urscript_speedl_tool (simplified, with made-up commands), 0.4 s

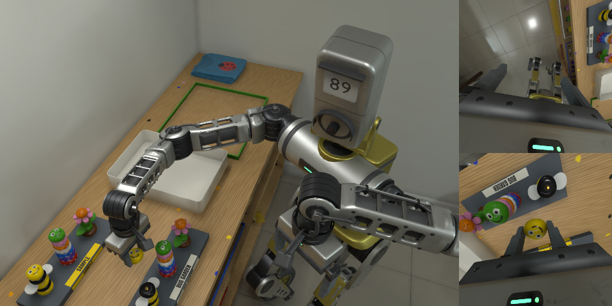R -247 904 562, 0 100 0, -50 0 -87, 44. L 141 669 389, 0 100 0, -61 0 80, 110. Base. Camera 1069, 0 69 73, 100 -1 0

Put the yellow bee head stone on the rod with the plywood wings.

right: speedl(in_tool([0.057, 0.103, 0.038, 0.00, 0.01, -0.35]), a=5)
right: rq_move(171)
left: speedl(in_tool([0.000, 0.000, 0.000, 0.00, 0.00, 0.00]), a=5)
left: rq_move(0)
set_base([0.000, 0.000, 0.000])
